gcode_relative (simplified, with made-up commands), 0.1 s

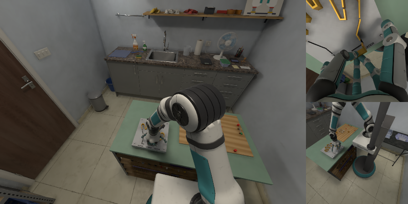R 397 278 920, 0 0 -100, -100 0 0, 1, tips 0 -7 146, 89 -29 145, 6 7 147, -6 7 146, -90 -29 145. Base. Head 11 44. Camera 22 205 1713, 70 14 -70, 20 -98 0

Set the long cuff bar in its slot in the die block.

G91 G1 X-0.2 Y1.1 Z-3.1 A-0.1 B0.5 C-0.5 S5.2
